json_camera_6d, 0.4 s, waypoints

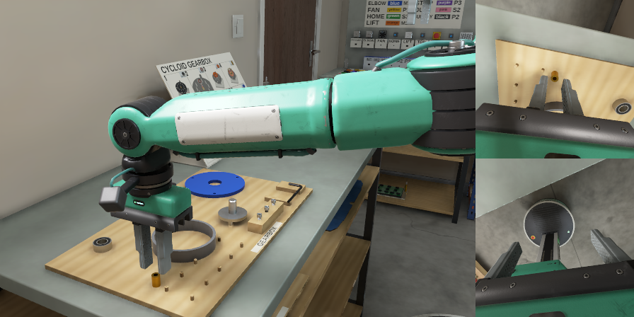R 498 -383 1157, 0 95 33, 62 -25 74, 110. L -123 153 625, 0 94 33, -90 -14 41, 23. Base. Camera 403, 0 -94 -33
{"right": {"position": [0.498, -0.383, 1.157], "rotation": [-0.782, -0.206, 0.589, 0.624, -0.252, 0.740], "gripper": 0.110}, "left": {"position": [-0.123, 0.153, 0.625], "rotation": [-0.438, 0.301, -0.847, -0.899, -0.142, 0.414], "gripper": 0.023}, "base": [0.000, 0.000, 0.000]}

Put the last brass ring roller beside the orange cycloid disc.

{"right": {"position": [0.498, -0.383, 1.157], "rotation": [-0.782, -0.206, 0.589, 0.624, -0.252, 0.740], "gripper": 0.110}, "left": {"position": [-0.124, 0.170, 0.629], "rotation": [-0.438, 0.301, -0.847, -0.899, -0.142, 0.414], "gripper": 0.023}, "base": [0.000, 0.000, 0.000]}
